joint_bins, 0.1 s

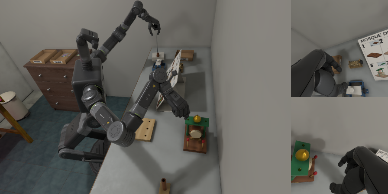R joints 104 69 -67 106 55 -115 73, 472 -455 262, 1 -9 -100, 58 -81 8, 28, tips 15 17 125, 15 76 125, 6 43 74, -10 40 66, -21 39 59. L joints 114 45 -59 85 75 -105 34, 540 281 383, 0 0 -100, -100 1 0, 16, tips 15 -25 124, 15 -69 126, 6 -43 74, -10 -40 66, -21 -39 60. Torso joints 212. Base. Camera 257 -1026 925, 8 75 -66, 97 -20 -12

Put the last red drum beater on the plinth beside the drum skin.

152 127 109 130 136 126 131 74 128 128 128 128 128 128 128 128 128 128 128 128 128 128 128 128 128 128 128 128 128 128 42 128 128 128 128 128 128 128 128 128 128 128 128 128 128 128 128 128 128 128
